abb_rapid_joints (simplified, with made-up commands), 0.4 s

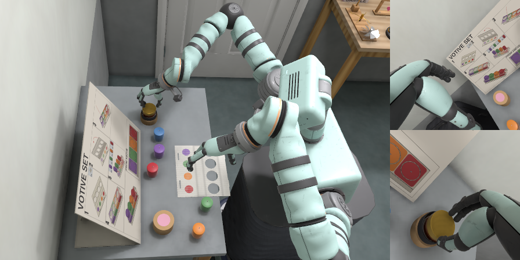R joints 111 94 -96 124 85 -73 95, 539 -306 880, -1 -1 -100, 98 -18 -1, 37, tips 13 13 105, 20 63 106, 5 62 105. L joints 150 71 -73 107 149 -126 115, 433 129 1194, 0 0 -100, -100 0 0, 81, tips 13 10 103, 18 -89 104, 3 -90 105. Torso joints 124. Camera 611 512 1881, -18 -56 -81, -98 14 12
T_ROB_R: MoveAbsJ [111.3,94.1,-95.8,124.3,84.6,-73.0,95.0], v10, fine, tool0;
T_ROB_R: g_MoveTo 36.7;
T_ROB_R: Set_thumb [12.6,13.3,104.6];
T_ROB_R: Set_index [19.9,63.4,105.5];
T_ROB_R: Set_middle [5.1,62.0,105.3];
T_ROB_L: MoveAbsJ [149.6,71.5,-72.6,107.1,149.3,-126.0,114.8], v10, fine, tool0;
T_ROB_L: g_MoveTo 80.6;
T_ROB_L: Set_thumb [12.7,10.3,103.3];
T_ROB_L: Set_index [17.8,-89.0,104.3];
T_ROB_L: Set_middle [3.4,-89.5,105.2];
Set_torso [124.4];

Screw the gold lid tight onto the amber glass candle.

T_ROB_R: MoveAbsJ [104.0,98.4,-91.5,112.9,115.1,-47.2,10.6], v150, fine, tool0;
T_ROB_R: g_MoveTo 27.2;
T_ROB_R: Set_thumb [12.7,20.7,104.2];
T_ROB_R: Set_index [20.0,57.0,105.0];
T_ROB_R: Set_middle [5.1,58.4,104.8];
T_ROB_L: MoveAbsJ [149.5,71.4,-72.6,107.0,149.3,-126.0,114.8], v10, fine, tool0;
